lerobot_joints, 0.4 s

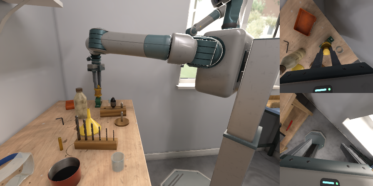R joints -14 146 27 140 -48 53 -123, 369 -242 324, 0 0 -100, 0 -100 0, 128. L joints 96 40 -104 66 -82 83 -132, 739 381 155, 0 0 -100, 39 -92 0, 28. Torso joints 787. Base. Camera -157 773 407, 70 -65 -30, -67 -74 4
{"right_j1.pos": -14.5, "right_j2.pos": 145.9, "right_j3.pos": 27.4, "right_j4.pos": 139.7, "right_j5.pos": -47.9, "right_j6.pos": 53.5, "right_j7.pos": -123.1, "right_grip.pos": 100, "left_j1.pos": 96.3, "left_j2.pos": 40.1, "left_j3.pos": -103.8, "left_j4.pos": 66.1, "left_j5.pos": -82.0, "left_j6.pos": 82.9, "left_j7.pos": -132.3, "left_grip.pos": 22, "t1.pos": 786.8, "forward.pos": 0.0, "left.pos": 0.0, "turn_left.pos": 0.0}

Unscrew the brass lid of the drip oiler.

{"right_j1.pos": -14.4, "right_j2.pos": 145.9, "right_j3.pos": 27.5, "right_j4.pos": 139.7, "right_j5.pos": -47.9, "right_j6.pos": 53.6, "right_j7.pos": -123.1, "right_grip.pos": 100, "left_j1.pos": 97.4, "left_j2.pos": 40.2, "left_j3.pos": -105.8, "left_j4.pos": 66.7, "left_j5.pos": -80.6, "left_j6.pos": 81.8, "left_j7.pos": -70.6, "left_grip.pos": 0, "t1.pos": 786.5, "forward.pos": 0.1, "left.pos": 0.0, "turn_left.pos": 0.0}
